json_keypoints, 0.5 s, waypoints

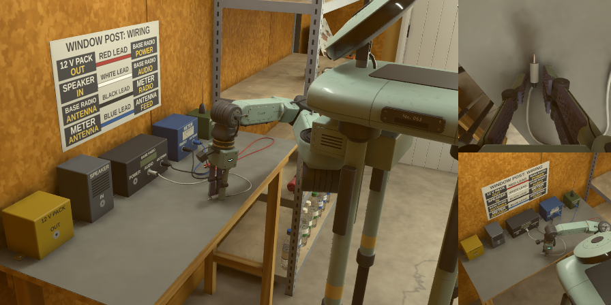R 514 69 870, 3 7 -100, 93 -38 0, 24. Base. Camera -191 1105 1531, 50 -77 -39, -83 -55 3
{"arm": {"points": [510.6, 59.6, 989.6, 494.2, 76.8, 870.0, 534.7, 60.4, 870.0]}, "base": [0.0, 0.0, 0.000]}

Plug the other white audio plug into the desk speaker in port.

{"arm": {"points": [510.0, 59.1, 989.2, 504.9, 72.2, 869.6, 523.5, 64.7, 869.6]}, "base": [-0.1, -0.2, 0.000]}
